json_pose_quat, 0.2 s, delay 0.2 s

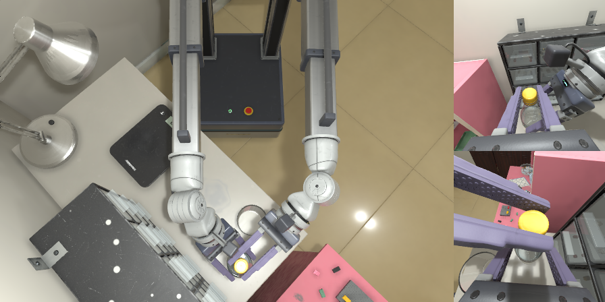R 945 -31 130, 50 47 -73, 68 -73 0, 58. L 944 -35 219, 64 -68 -36, -73 -69 0, 30. Camera 903 -61 974, -28 0 -96, 0 100 0
{"right": {"position": [0.945, -0.031, 0.130], "rotation": [0.135, -0.867, -0.339, -0.341], "gripper": 0.058}, "left": {"position": [0.944, -0.035, 0.219], "rotation": [0.225, 0.757, -0.326, 0.520], "gripper": 0.030}}

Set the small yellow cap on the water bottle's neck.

{"right": {"position": [0.945, -0.031, 0.131], "rotation": [0.136, -0.866, -0.340, -0.340], "gripper": 0.047}, "left": {"position": [0.941, -0.036, 0.218], "rotation": [0.325, 0.678, -0.470, 0.462], "gripper": 0.018}}
